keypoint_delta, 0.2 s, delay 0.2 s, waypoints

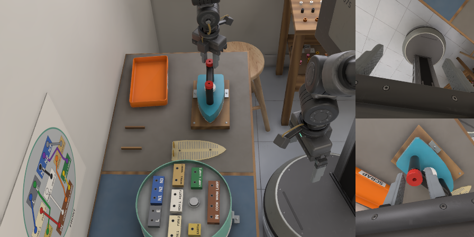R 15 1007 1044, 0 100 0, 77 1 -63, 37. L 225 878 554, 0 100 0, -27 0 96, 110. Base. Camera 1930, -8 78 62, 100 10 0

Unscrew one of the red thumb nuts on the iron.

R500499500536501498464501502 L500500501 B501500500
